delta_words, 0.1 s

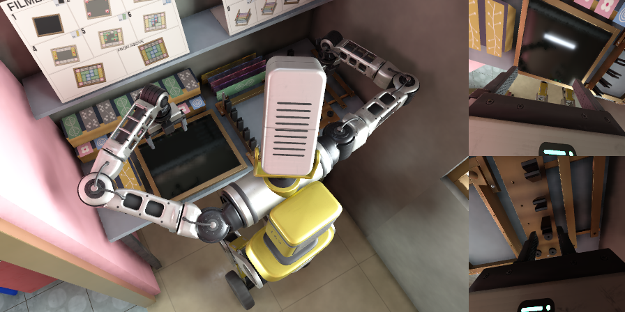R 327 1127 922, 0 100 0, 88 0 47, 38. L -229 995 591, 0 100 0, 83 0 56, 110. Base. Camera 2049, -1 89 46, 100 1 0

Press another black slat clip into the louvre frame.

R down 19 tipaway 0 L right 0 B500500500
